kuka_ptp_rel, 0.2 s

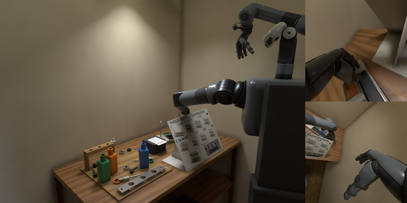R joints 143 30 -81 62 -69 104 -149, 387 117 641, -7 -39 -92, 89 39 -23, 96, tips 17 -13 122, 29 106 123, 6 107 125, -18 107 121. L joints 38 66 -44 68 106 -63 -60, 584 430 78, -10 6 -99, -55 83 10, 15, tips 17 -31 124, 25 -63 125, 6 -63 125, -13 -40 66. Torso joints 741. Base. Camera -967 267 653, 93 29 -23, 29 -96 -1

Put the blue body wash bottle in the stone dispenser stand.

R: PTP_REL {A1 0.03, A2 0.13, A3 0.05, A4 0.20, A5 0.03, A6 0.02, A7 0.11}
L: PTP_REL {A1 0.41, A2 4.07, A3 1.73, A4 4.98, A5 0.70, A6 -2.16, A7 3.48}
L: GRIP(34.0)
L: SET_thumb({thumb_x -0.1, thumb_y 11.1, thumb_z 0.0})
L: SET_index({index_x 1.3, index_y -11.1, index_z 0.0})
L: SET_middle({middle_x 0.0, middle_y -10.5, middle_z -0.1})
